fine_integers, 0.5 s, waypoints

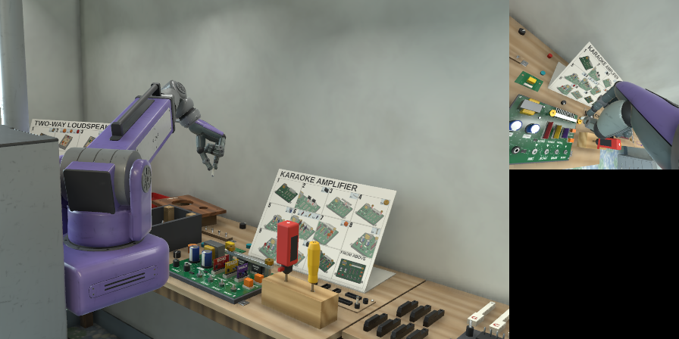R 532 198 319, -14 -28 -95, 93 -37 -3, 0, tips 20 41 122, 22 57 121, 6 29 74, -8 26 70, -18 29 63. Base. Camera -557 -982 646, 72 67 -21, 69 -73 3
53195,19769,31941,24370,16678,-4153,0,2035,4111,12202,2165,5662,12132,551,2886,7402,-793,2622,7004,-1763,2869,6314,0,0,0

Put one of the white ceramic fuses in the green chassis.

45249,25733,20192,27204,12952,-4745,0,2166,5076,11829,2087,4878,11869,582,2934,7383,-833,2647,6831,-1734,2927,6501,-9,-19,0
